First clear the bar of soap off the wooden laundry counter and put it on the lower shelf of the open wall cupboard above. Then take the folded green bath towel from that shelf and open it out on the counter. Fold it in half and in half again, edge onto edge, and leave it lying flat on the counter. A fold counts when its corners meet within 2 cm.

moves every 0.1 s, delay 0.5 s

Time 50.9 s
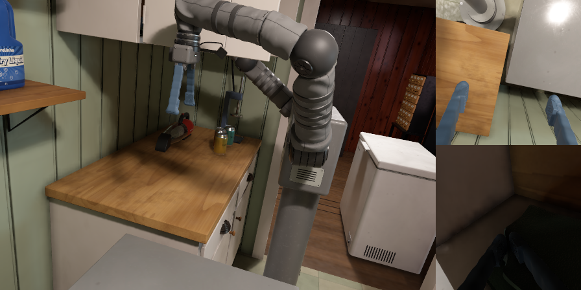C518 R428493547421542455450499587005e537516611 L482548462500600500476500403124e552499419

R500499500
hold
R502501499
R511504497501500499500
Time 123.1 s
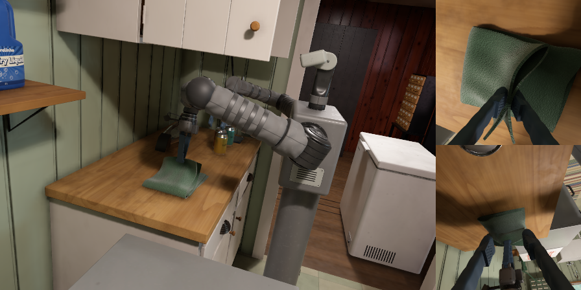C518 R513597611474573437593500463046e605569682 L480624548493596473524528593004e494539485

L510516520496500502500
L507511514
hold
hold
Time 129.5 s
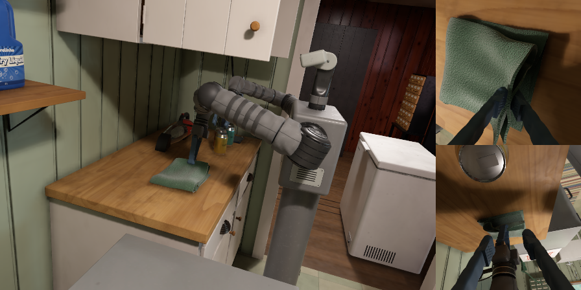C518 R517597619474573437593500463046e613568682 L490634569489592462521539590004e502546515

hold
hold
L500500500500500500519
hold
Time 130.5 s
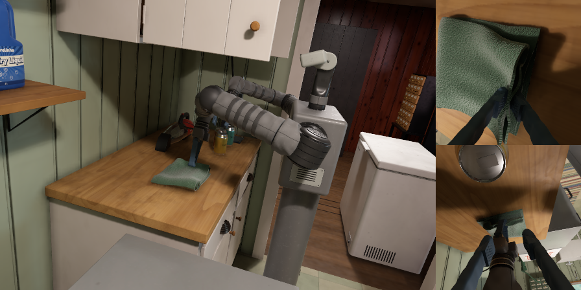C518 R517597619474573437593500463046e613568682 L491637572489592461521540589005e503548519

hold
hold
hold
hold
hold
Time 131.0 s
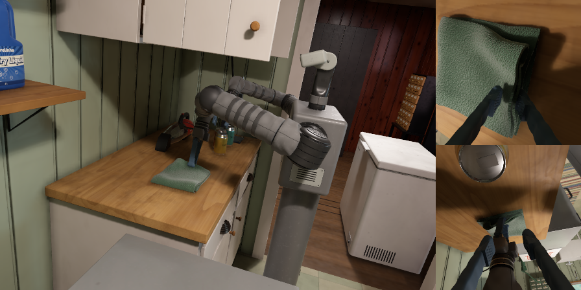C518 R517597619474573437593500463046e613568682 L491637572489592461521540589024e503548519

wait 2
L498500501
L495500502
L491500503
L487500504
L484499505
L483499506
L484499505
L487500504
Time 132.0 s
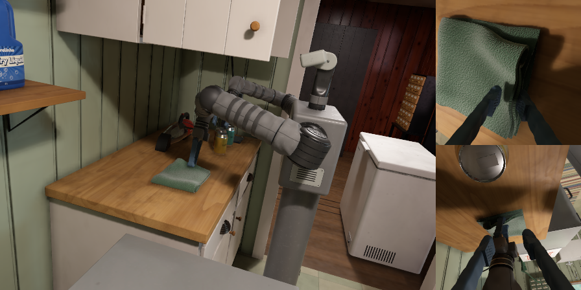C518 R517597619474573437593500463046e613568682 L490637572489591461521540589024e504549519

hold
L495500502
hold
hold
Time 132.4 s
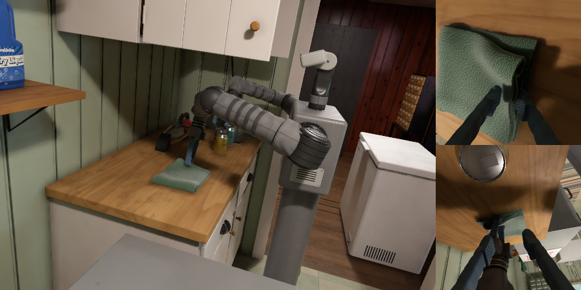C518 R517597619474573437593500463046e613568682 L486637573489591461521540589024e504549521

hold
L500500500
L500500500500500500490
L500500500500500500490
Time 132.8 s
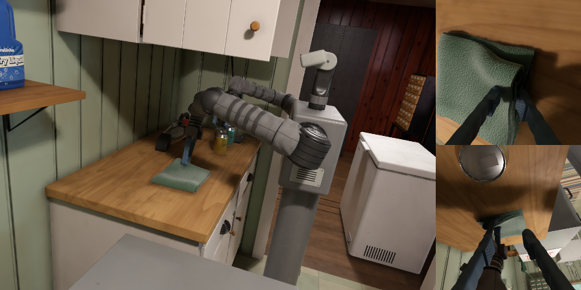C518 R517597619474573437593500463046e613568682 L483637574489591461521540589024e505550522

L500500500500500500490
hold
L500500500500500500493
L500500500500500500493
L500500500500500500493
L500500500500500500494
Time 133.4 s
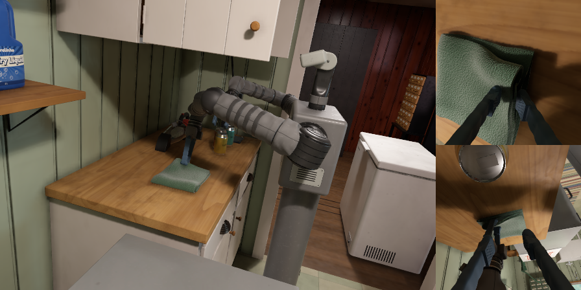C518 R517597619474573437593500463046e613568682 L483637574489591461521540589024e505550522

hold
hold
hold
L500500500500500500490
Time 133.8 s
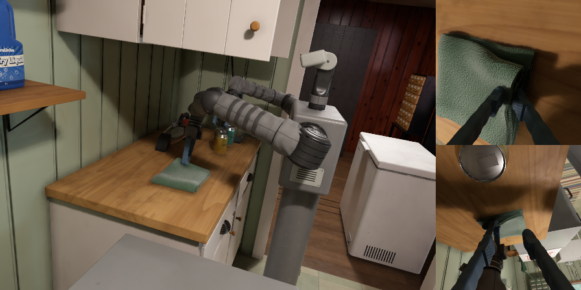C518 R517597619474573437593500463046e613568682 L483637574489591461521540589012e505550522

hold
hold
hold
hold
L499499500501500505500
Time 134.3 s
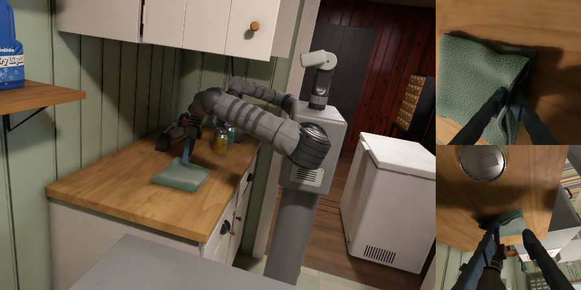C518 R517597619474573437593500463046e613568682 L483637574489591461521540589005e505550522

L498497500503500510500
L497495500505500516500
L497494500506500520500
L496494500507500522500
L496493500508500523500
L497494500507500521500
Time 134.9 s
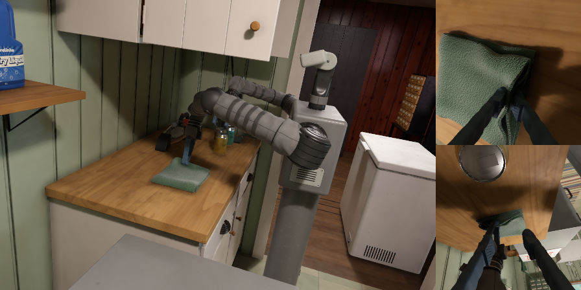C518 R517597619474573437593500463046e613568682 L482637574488592462521540589004e505550522

L497494499506500518500
L498496500504500512500
hold
hold
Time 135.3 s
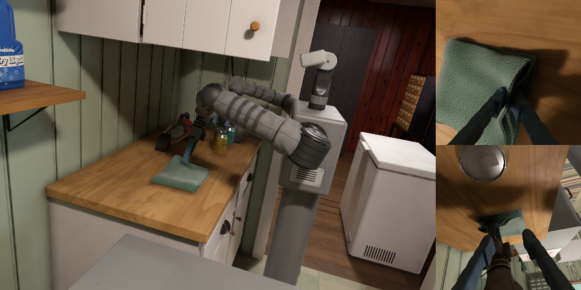C518 R517597619474573437593500463046e613568682 L481635574469589467513538591004e504545518

hold
hold
hold
hold
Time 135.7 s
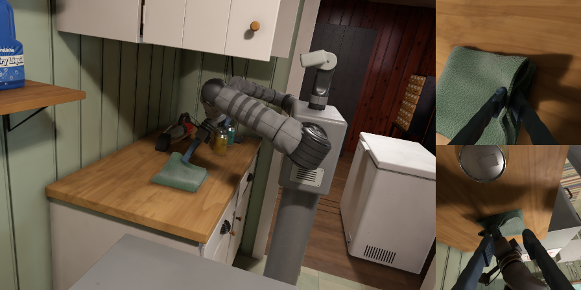C518 R517597619474573437593500463046e613568682 L480633574453584472506535593004e505542518

L501502500499499496500
L501503500497499492500
L502504500496499487500
L502505501495500483500
L503505501494500480500
L504506501493500479500
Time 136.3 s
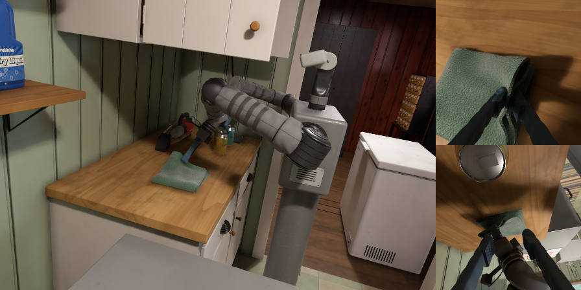C518 R517597619474573437593500463046e613568682 L480633574452583472506535594004e505541518

L504506501493500479500
L504506501493500480500
L504505501494500481500
L503504501495500484500
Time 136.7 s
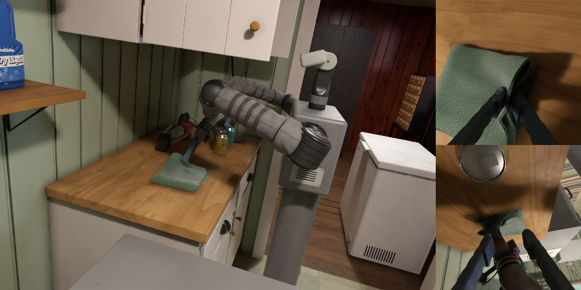C518 R517597619474573437593500463046e613568682 L481634574461587469509537593004e504543518

L502503501497501489500
hold
hold
hold
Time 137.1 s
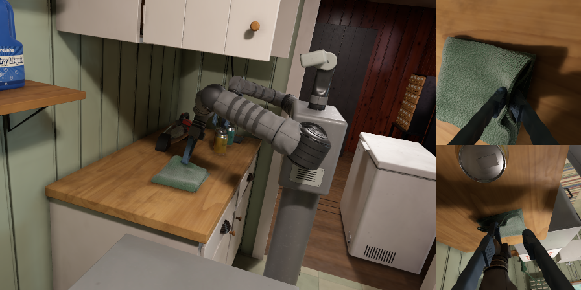C518 R517597619474573437593500463046e613568682 L482636575481591463517540590004e505548521

hold
hold
L501500500500500500520
hold
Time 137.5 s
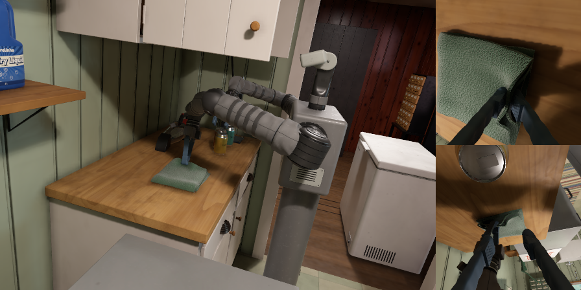C518 R517597619474573437593500463046e613568682 L482637575494591460523540588004e506552524

hold
hold
hold
hold
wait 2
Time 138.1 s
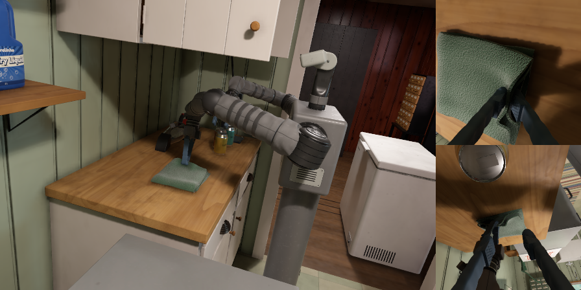C518 R517597619474573437593500463046e613568682 L483637575494591460524540588017e506552524

hold
L499500499
L500500497
L501499495
L504499493500500501500
L508499492500500502500
L513499491500500503500
L517499491500500503500
L521500491501500503500
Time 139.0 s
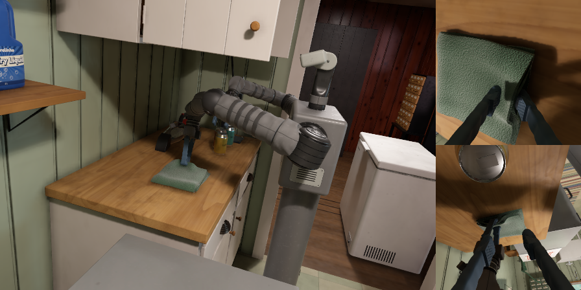C518 R517597619474573437593500463046e613568682 L483637574494591460524540588025e505551523

L522500491501500503500
L523500492
L523500493
L521500494
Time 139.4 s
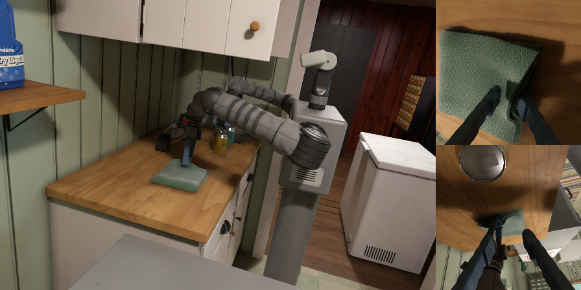C518 R517597619474573437593500463046e613568682 L485637572493591460523541588025e504550521

L518500495
L514500497
hold
L504500499
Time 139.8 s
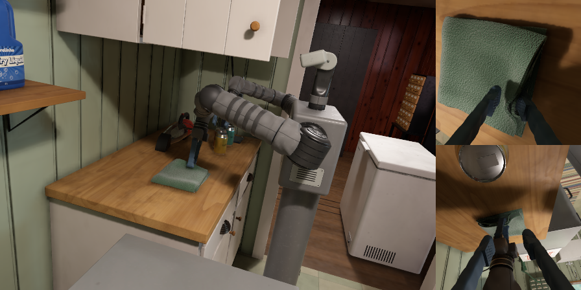C518 R517597619474573437593500463046e613568682 L491637570489591461522541589025e503547518

hold
hold
hold
L499500502500500501500
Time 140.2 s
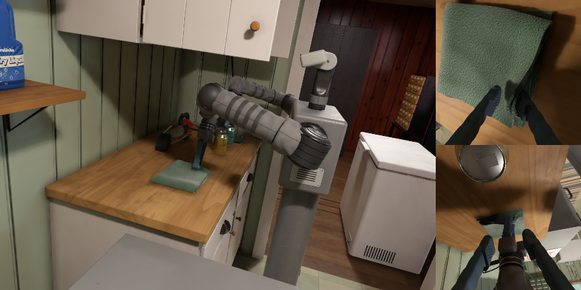C518 R517597619474573437593500463046e613568682 L497637569489591461522541589025e503546517

L497500505
L494500508
L490500510
L486500511
L483500511
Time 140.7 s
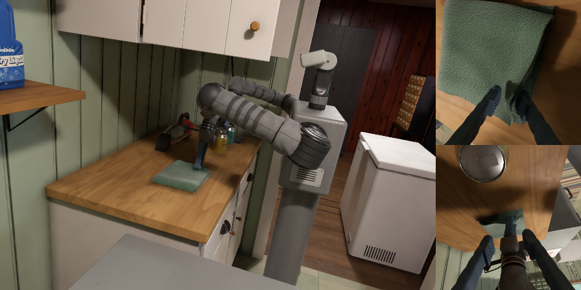C518 R517597619474573437593500463046e613568682 L498637568489591461522541589025e503546517

L481500511
L480500510
L481499510
L483498510501500501500
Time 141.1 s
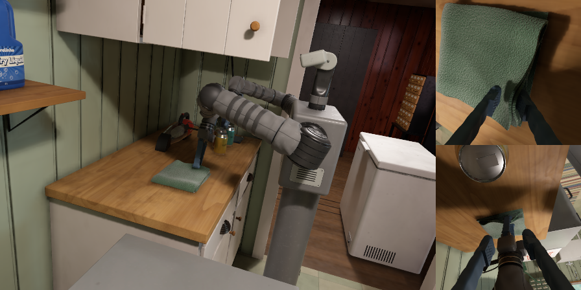C518 R517597619474573437593500463046e613568682 L495637571488591461521541589025e504547519

L488495512
L493492514
L498486515502500500500
L502480514504500499500
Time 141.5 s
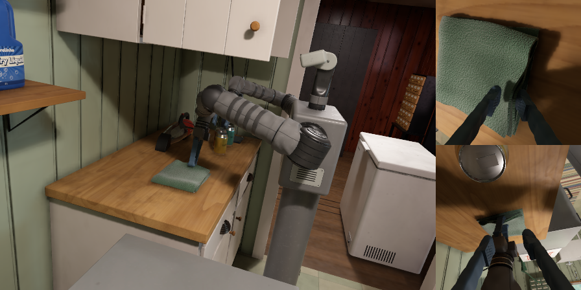C518 R517597619474573437593500463046e613568682 L490637574489591460521541589025e505548521

L505471507506500498500
L507465498508500497500
L508461486509500497500
L508460476509500497500e479472449
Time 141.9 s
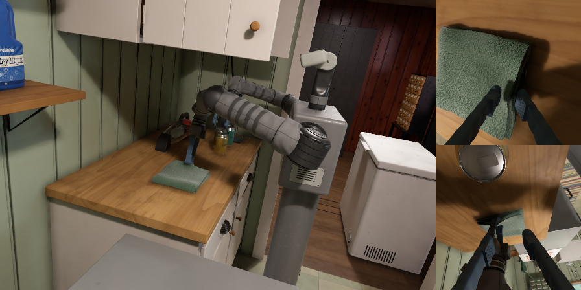C518 R517597619474573437593500463046e613568682 L486635577488591461521541589025e506549524

L506465469509500497500
L505471467507500497500
L503480472506500497500
L502488480504500498500
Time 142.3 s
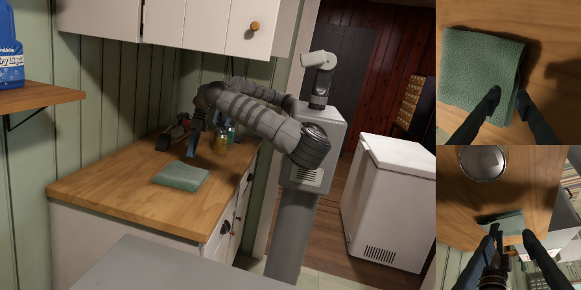C518 R517597619474573437593500463046e613568682 L488627579490594467522535591025e507545523

L501494488
L500498494501500499500
L500499498
hold
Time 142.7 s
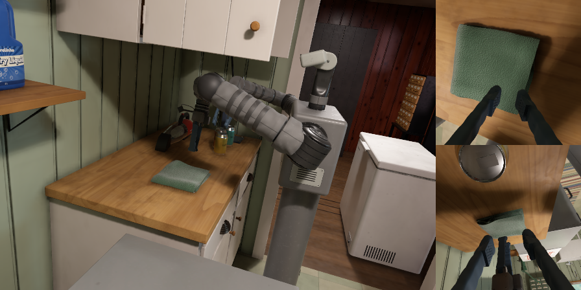C518 R517597619474573437593500463046e613568682 L490617571492597476522526594025e501537507

L500500500
hold
L500500500500500500540
L500500500500500500540
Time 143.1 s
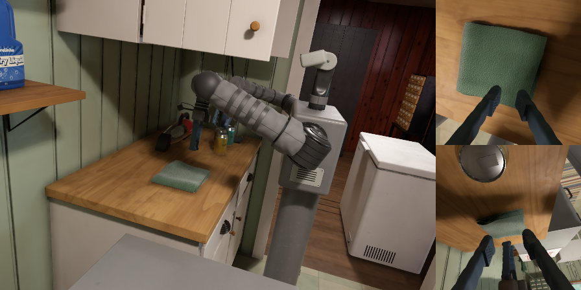C518 R517597619474573437593500463046e613568682 L490614567493597479523522595025e499535499

L500500500500500500540
L500500500500500500540
L500500500500500500540
L500500500500500500540
L500500500500500500540
L500500500500500500540
L500500500500500500540
L500500500500500500518
hold
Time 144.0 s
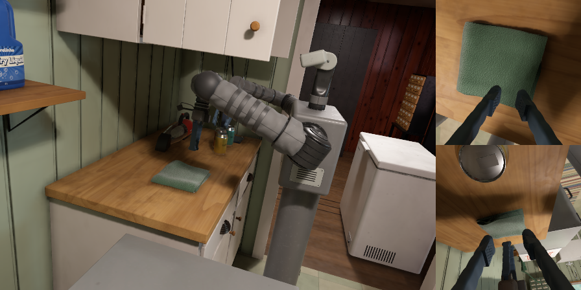C518 R517597619474573437593500463046e613568682 L490614567493597479523522595025e499535499

hold
hold
hold
L498500491503500499500
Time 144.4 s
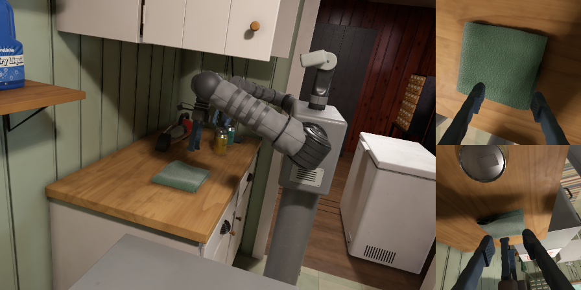C518 R517597619474573437593500463046e613568682 L490614567493597479523522595080e499535499

L495500480507500498500
L491500463513500495500
L488501449518500494500
L487500440522500492500
L486500434523500492500
L486498432522500492500
L486497431521500493500
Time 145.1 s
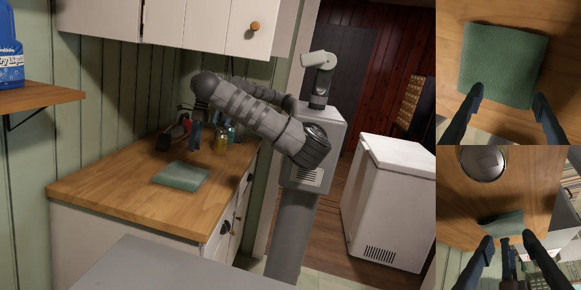C518 R517597619474573437593500463046e613568682 L490614565494598481523520595080e498535495

L487494430518500493500
L488492429516500494500
L489491428514500495500
L490490428512500496500
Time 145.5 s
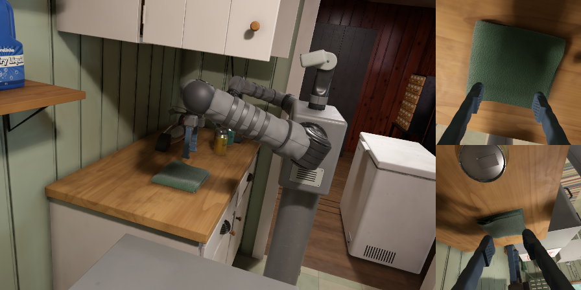C518 R517597619474573437593500463046e613568682 L487614549500600501524499597080e493540465

L491489429511500496500
L492489432510500496500
L493490442509500496500
L494493455507500497500
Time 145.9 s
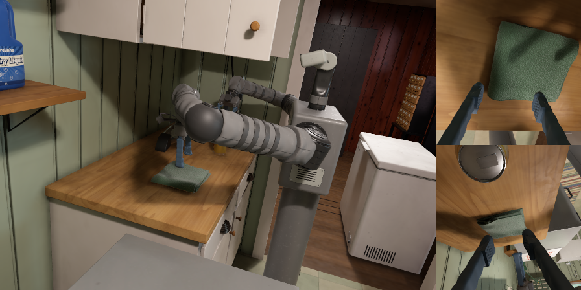C518 R517597619474573437593500463046e613568682 L483613528506597522523477594080e500549432

L497496472
L498498485
hold
hold
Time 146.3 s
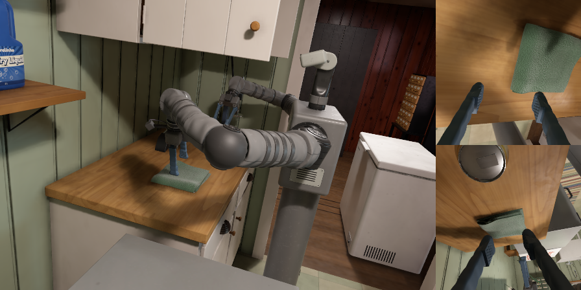C518 R517597619474573437593500463046e613568682 L481610506510593535522464591080e514555410

L500500500
hold
hold
hold
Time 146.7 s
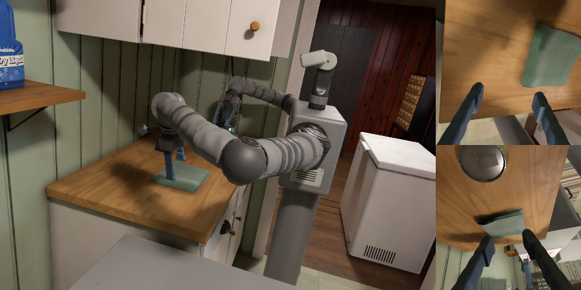C518 R517597619474573437593500463046e613568682 L480608494512591541521458588080e523558402

hold
hold
hold
hold
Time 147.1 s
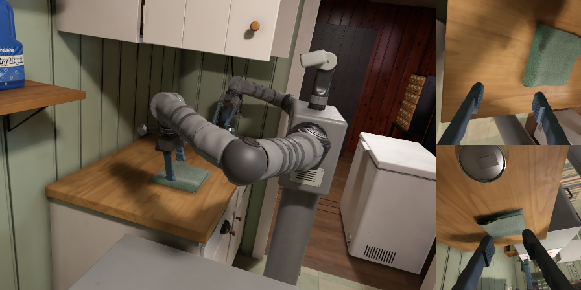C518 R517597619474573437593500463046e613568682 L480608494512591541521458588080e523558402

hold
hold
hold
hold
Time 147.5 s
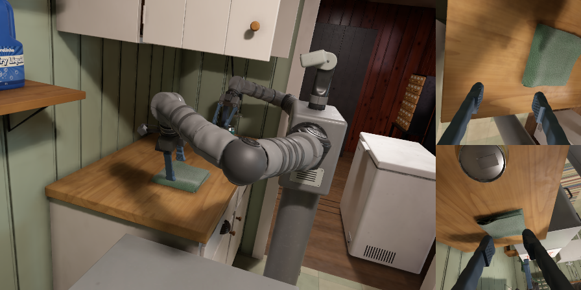C518 R517597619474573437593500463046e613568682 L480608494512591540521458588080e522558402

done
